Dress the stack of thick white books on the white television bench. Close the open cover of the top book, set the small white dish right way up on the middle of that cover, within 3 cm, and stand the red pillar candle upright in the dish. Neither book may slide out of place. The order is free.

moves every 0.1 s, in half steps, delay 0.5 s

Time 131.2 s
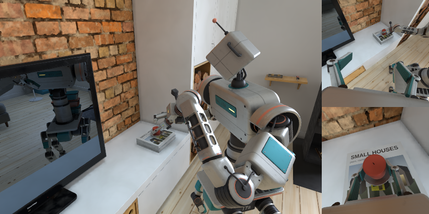C523 R487721635439569540555500583066e610676620 L511613467475567570597514522144e558624365

hold
R500500500500500500524
hold
hold
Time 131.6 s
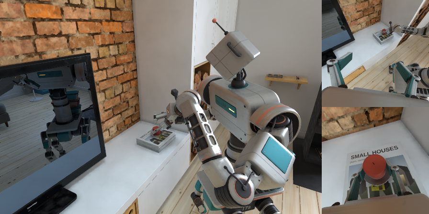C523 R487721635440569540555500583066e610675620 L511613467475567570597514522144e558625365

hold
R502500499
R505494497
R510486493500500500512
R518470488
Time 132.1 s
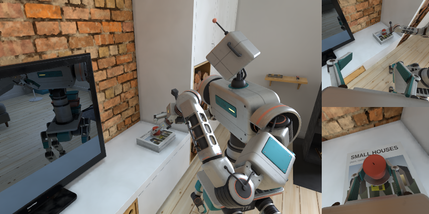C523 R487721635440569540555500583074e610675621 L511613467475567570597514522144e558624365

R525456483500500500519
R535436477
R540426473500500500529e531494492
R542424472
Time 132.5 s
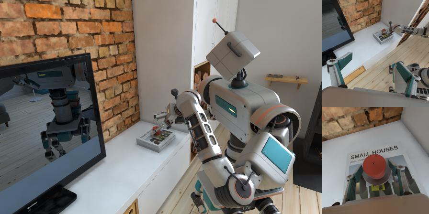C523 R487720634440569540555500583090e610675620 L511613467475567570597514522144e558624365

R538428475
R528446481
R520464487
R510482493
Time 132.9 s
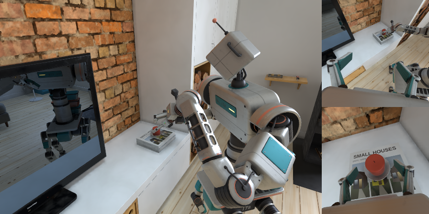C523 R491713632439569540555500583121e614674621 L511613467475567570597514522144e558624365

hold
hold
hold
hold
